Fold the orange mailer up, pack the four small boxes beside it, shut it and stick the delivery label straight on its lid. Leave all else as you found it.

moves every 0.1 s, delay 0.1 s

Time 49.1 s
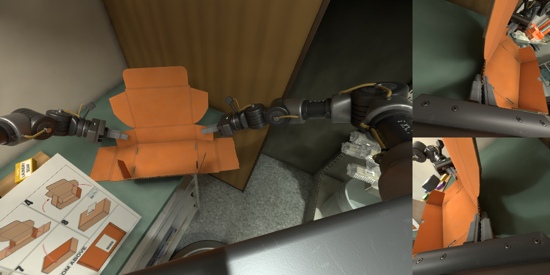C553 R496642366414550503519526595003e602572337 L422642361583555509528473408003e375567294

R496512494530481477500e475469517 L484510506530523516500
R493510498536487482500e481481511 L483510502535513514500e480483486
R489510501540492488500e487496506 L481510497539504510500e460490464
R487510503541494492500 L480511495541499509500e456501456
R486511505542495495500 L479512495542497508500e461511453
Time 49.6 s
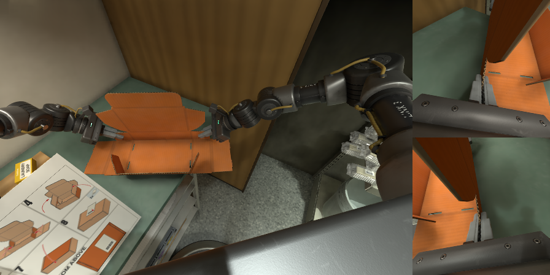C553 R493644364427566520496466594003e595566341 L416643362574563523501534406002e365561287

R487511506541496496500 L481512495541496508500
R492510505529498496500 L486510496528497507500
hold
R501503506489501498500 L496503504488500501500
R502501509470501498500 L498500508469500498500
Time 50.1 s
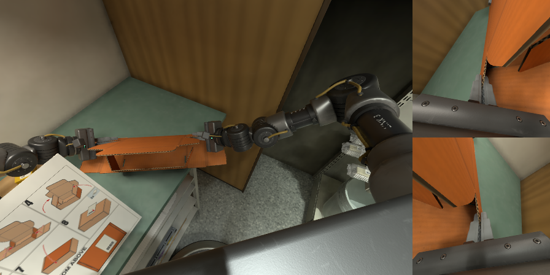C553 R488646365427552544490428569002e593575340 L411646360569550553501572431002e359567276

R503500512458501498500 L499500512458500495500
R504501513455502499500 L500501513455499494500
R505502512456506500500 L501502513456494493500
R506504510460511500500e488496504 L503504511461489494500
R506505507473510499500 L503505508473490496500
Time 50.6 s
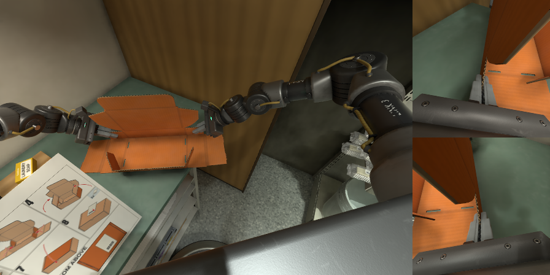C553 R488644370428569505495488599003e587564344 L411643365573566515510512401002e375563295

R506505504488506499500 L503506504
hold
L501506501
hold
hold
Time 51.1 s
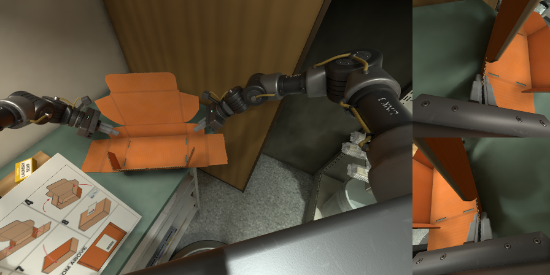C553 R489643371428570498502505600002e587564345 L412643366574566509516495401002e379564298

R505505500494513497500 L504506500494484502500
R507504499489526495500 L508506498488468504500
R506504497490531493500 L510506495488458507500
R504504496493529491500 L511505493491457509500
R503505497494525490500 L511505493492457511500e480492478
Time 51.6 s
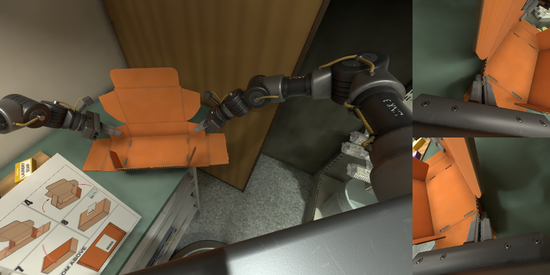C553 R490643371433573513534515593002e590564344 L415642366562573530556487418002e365560286

R503505498494523490500 L513506494491457511500e496491496
R504505499495519490500 L516506496491458511500e514491517
R505506500495517490500 L518508497490458512500
R505506500495516490500 L519508499490457511500
R504506500495515490500 L519509501490458510500
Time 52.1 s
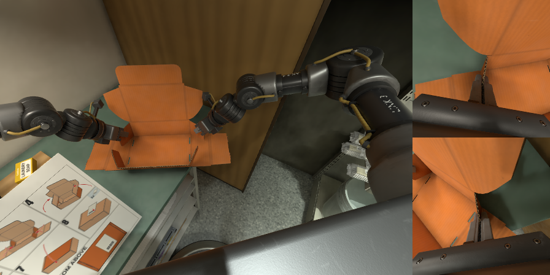C553 R491643369451583527566515573003e582561346 L423642363515585551598495481003e372556294

R504507501496515490500 L520509505490458508500
R504507501495516490500 L521510507490457507500e585499550
R504507501495516491500 L521511510490457505500e587503540
R503507501494517491500 L519510510492461503500e577508527
R500507501495525490500 L511509505494489498500e525504508
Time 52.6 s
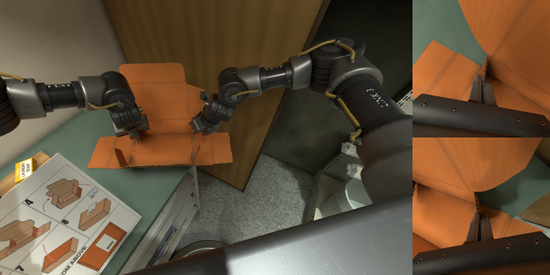C553 R491643368468589532585511552003e569557348 L431643366469589532585511552003e412555315

R495507500497534489500e437494500 L501508500497519492500
R490507500498539489500e427495495 L493507498498536489500
R489508502498541490500e422486489 L490507499498540489500
R490508505499540491500e420482481 L491508502498540491500
R492508508499540492500e426487476 L491508504498540491500
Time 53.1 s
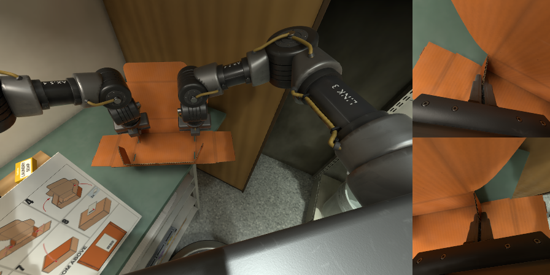C553 R489642368504592538600498494003e536550345 L431642366491592538599503517002e391552307

R492508511500538493500e435505474 L491508506498538492500
R493508512500537493500 L492508508498537493500
R499507507497514498500e482514492 L494507507496526495500
R508505501493484504500e533500517 L497506505492512498500
R514503500490463510500 L500504504489503500500
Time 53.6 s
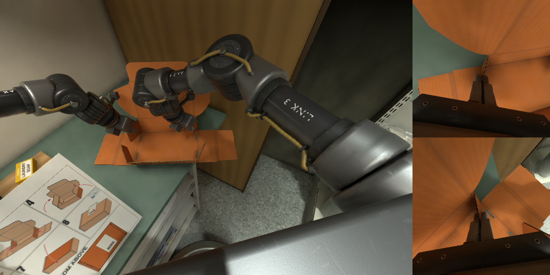C553 R487643371529591529587488452002e521551339 L428642368523592532592490462002e382552301

R517502501488457513500 L500504505488500501500
R508503501488462512500 L492504504489501501500
R493503500489470510500 L480504502491501501500
R481504499490475510500 L469504500492502500500
R476504499490476510500 L464504499492502500500
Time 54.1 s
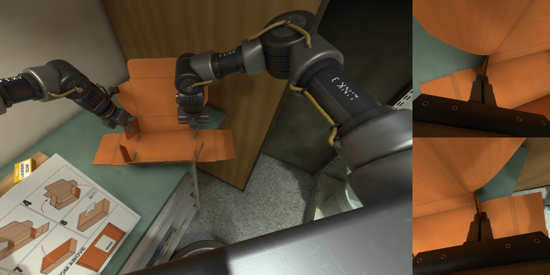C553 R487641370494597521599503513002e545547347 L422641369525596516591483461002e385551304

R477505500490477510500 L465504500492502500500
R479505501490477511500 L467504501492501501500
R485505501493483508500 L476504501494501501500
R492505500496492504500 L486504501
hold
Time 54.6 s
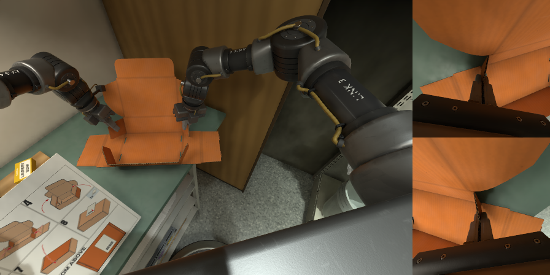C553 R478641370474596504587522544002e549549347 L409641369527596504588476459002e390551306

hold
hold
R500505499499500499522 L498505500499499502522
hold
hold
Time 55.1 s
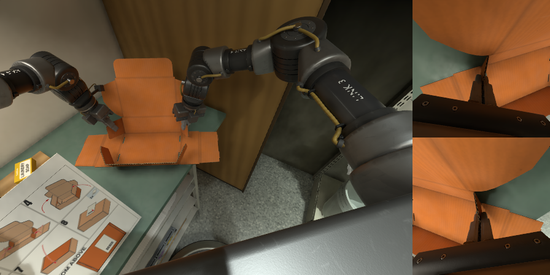C553 R478641371473596503587522545002e549550347 L409641369527596504588477459002e390551306

R499504500 L499503501
R500500501
L501498500
R502496499 L500495500
R504485499 L497485500
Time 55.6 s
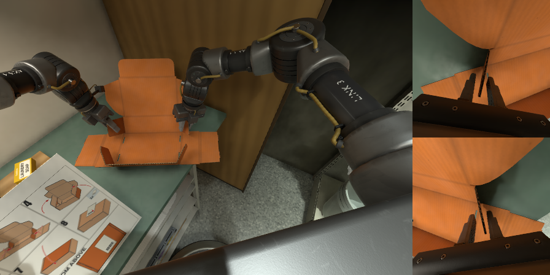C553 R479642370474597503587522544024e549550347 L409642369526597503589478460024e391551307

R507474500 L493475500
R508468499 L492468499
R512471496499501499493 L488471494500498501493
R526484490498507496500 L475483487498493504500
R538496484497512493486e523487500 L462496480497487507488
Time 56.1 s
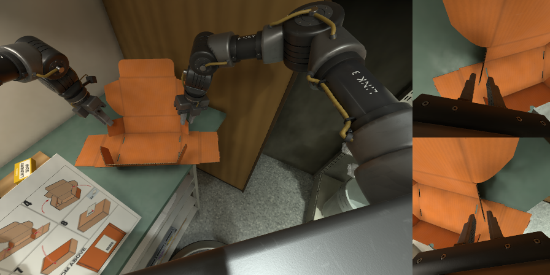C553 R483630369475597503588522543024e556541347 L404629367524597504590479462017e386542303

R545503481497514491500e525491500 L457503476496485508500
R547503480497515490496 L456503475497484509496
R547505479497515490500 L456504475497484509500
R545509481497515491495 L458509477497484509495
R539520484497515491500 L463521481496485509500
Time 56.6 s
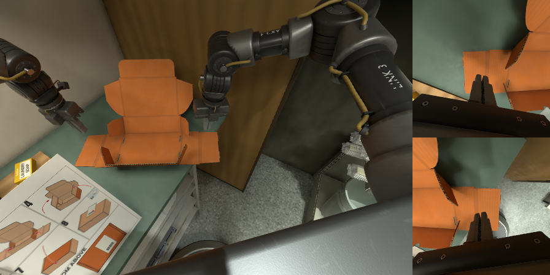C553 R506631360490599503598509519000e569539347 L383631356509600503599491488000e375541294

R531533489497513491500 L471533486496487508500
R519542495498508494500 L481542493498492505500
R510543499 L490542498
R504533499 L496533499
R501521499 L500520499
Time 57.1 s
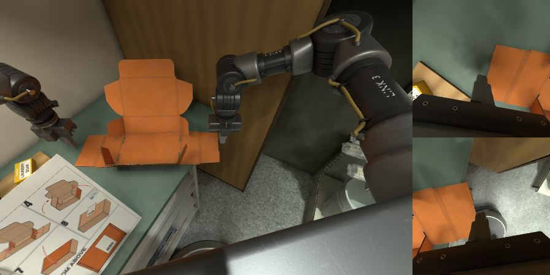C553 R517648355500600500600500503000e570551347 L372648350500600500600500503000e375552295

R501512500 L501512499
R500508499 L500507500
hold
R500501500 L500502501
hold
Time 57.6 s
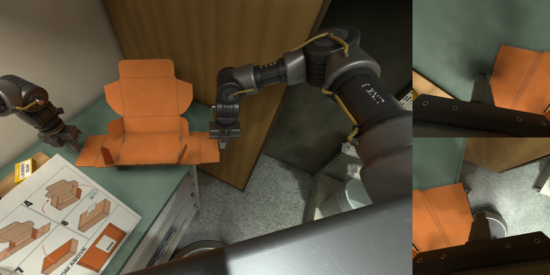C553 R517653356500600500600500504000e569554348 L372653351500600500600500503000e375555296

hold
R494500500 L505502501
R490500500e489497501 L510502501
R491500500 L510502501
R497499501 L508501501
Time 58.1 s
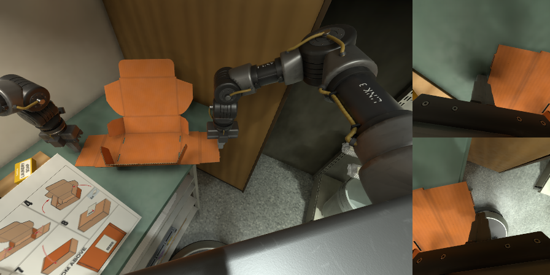C553 R515653356500600500600500503000e567552348 L373652351499600500600501504000e376554296

R499494501 L507496501
R498488500 L507490501
R495483499 L507483501
R491479499 L508479500
R487477499 L511478500e499481499
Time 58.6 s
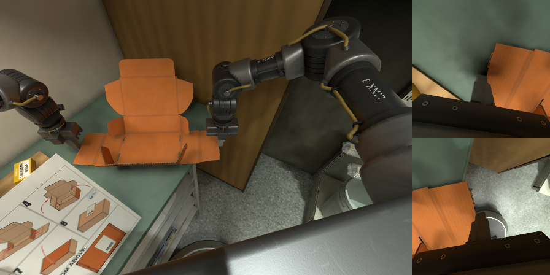C553 R514647356501600500600499503000e566548348 L375647351499600500600501504000e375550295

R484478499 L515478501e501481500
R480480499 L520480501e501485500
R481484499 L520484501
R493497499 L507497500
R507511500 L493511500
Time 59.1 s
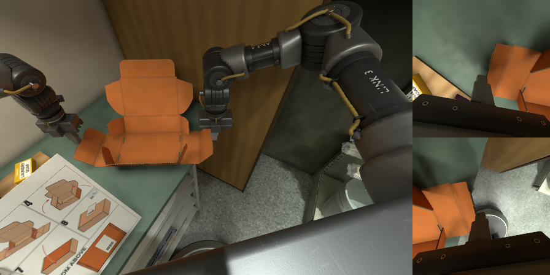C553 R508638356501600501600499503000e562543348 L380638351499600501600501503000e375544295

R515520500 L486520500
R514520500 L487520500
R512514500 L488513500
R511509500 L488509499
R509515500 L491514499
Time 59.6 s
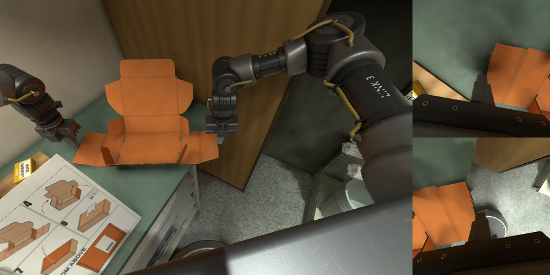C553 R515646355500600500600500504000e568548347 L374646351500600500600500503000e375549295

R506523500 L496523499
R503520500 L499520500
hold
R500501500
L500500499
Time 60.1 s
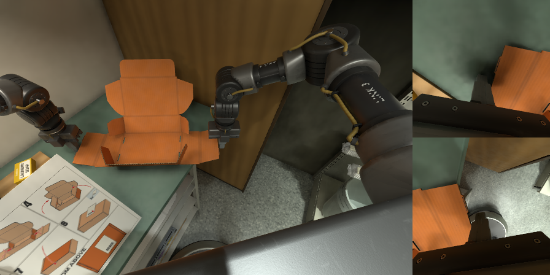C553 R517653356500600500600500504000e569553347 L372652351500600500600500503000e376554296

hold
R498499500 L502500500
R494498500 L506499502
R491494500 L509494502
R491487500 L509486501
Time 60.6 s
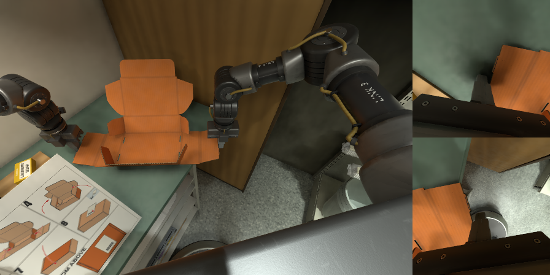C553 R515652355500600500600500504000e567552348 L375652351500600500600500503000e376553296

R491482500 L509480500
R488480499 L512479500
R485481499 L515479501
R482482499 L518481501
R481481499e484486499 L520481501
